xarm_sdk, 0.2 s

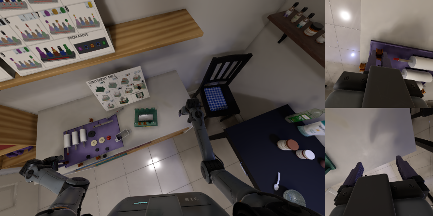R 469 -208 117, 0 0 -100, 0 -100 0, 94. L 169 724 54, 0 1 -100, 96 29 0, 18. Base. Camera 216 -3 940, 36 -2 -93, -6 -100 0
right.set_servo_cartesian([468.6, -207.9, 116.9, 180.0, 0.0, 0.0])
right.set_gripper_position(850)
left.set_servo_cartesian([169.0, 724.4, 53.5, -180.0, -0.3, 106.9])
left.set_gripper_position(164)
base.move(0.0, 0.0, 0.0)

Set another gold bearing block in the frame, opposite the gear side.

right.set_servo_cartesian([468.7, -207.7, 117.0, 180.0, 0.0, 0.0])
left.set_servo_cartesian([178.2, 711.8, 88.5, -180.0, -0.3, 106.4])
left.set_gripper_position(1)
base.move(0.0, 0.2, 0.0)
